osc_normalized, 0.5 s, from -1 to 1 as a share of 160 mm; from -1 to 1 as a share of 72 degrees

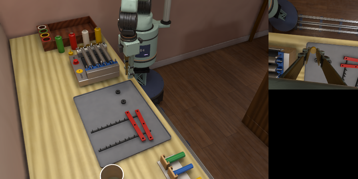R 625 -156 108, 1 0 -100, 96 29 1, 29. Base. Camera 1701 -249 980, -73 8 -68, 11 99 0

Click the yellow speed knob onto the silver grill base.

[-0.182, -0.487, 0.434, 0.000, 0.000, 0.000, 1.00, 0.000, 0.000, 0.000]
